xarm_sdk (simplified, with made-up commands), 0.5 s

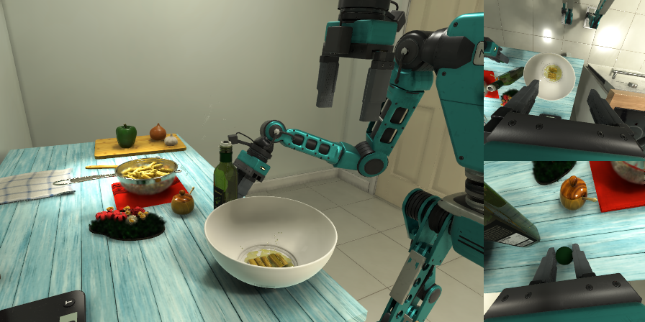R 450 -409 35, 58 2 -82, 4 -100 0, 32. L 406 -80 335, 3 -2 -100, 4 100 -2, 94. Camera 772 294 418, -42 -84 -34, -90 44 2
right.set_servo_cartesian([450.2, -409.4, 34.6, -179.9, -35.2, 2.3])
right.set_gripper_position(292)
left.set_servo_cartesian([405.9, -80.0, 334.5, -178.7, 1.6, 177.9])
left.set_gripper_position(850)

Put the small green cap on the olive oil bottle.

right.set_servo_cartesian([452.7, -403.8, 125.8, -180.1, -35.3, 8.9])
right.set_gripper_position(0)
left.set_servo_cartesian([432.7, -136.1, 280.7, -169.0, 20.2, 162.4])
